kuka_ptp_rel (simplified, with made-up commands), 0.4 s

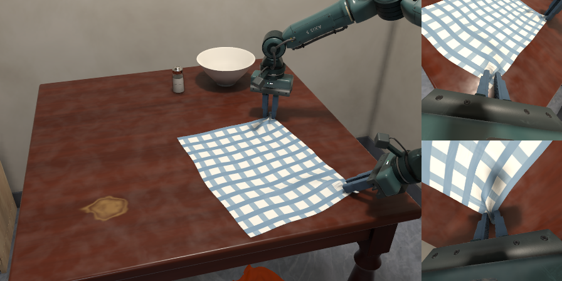R joints -60 107 21 62 -59 61 -81, 381 -642 13, 1 2 -100, 84 -55 -1, 14. L joints 79 -25 -116 88 -152 60 92, 317 -289 17, 50 -55 -67, -74 -67 0, 12. Torso joints 311. Camera 806 380 664, -20 -80 -56, -97 24 -1

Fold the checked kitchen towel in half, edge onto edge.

R: PTP_REL {A1 0.61, A2 -0.35, A3 -0.20, A4 0.45, A5 -0.43, A6 -0.10, A7 0.13}
R: GRIP(9.3)
L: PTP_REL {A1 -0.42, A2 0.02, A3 0.03, A4 -0.27, A5 -0.31, A6 0.08, A7 -0.43}
L: GRIP(7.8)
